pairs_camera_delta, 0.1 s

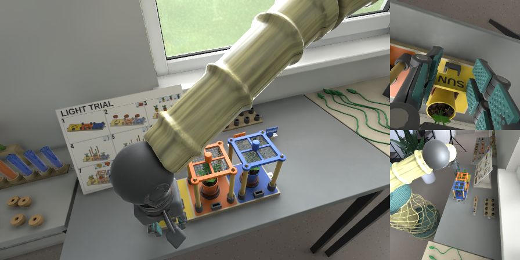R -62 210 441, 5 65 76, -97 22 -13, 43. Base. Camera 517, -8 -75 -66

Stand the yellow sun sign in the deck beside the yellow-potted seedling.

position x=+0 y=+2 z=+2 grip=-2 | base forward=+0 left=+0 turn_left=+0.0
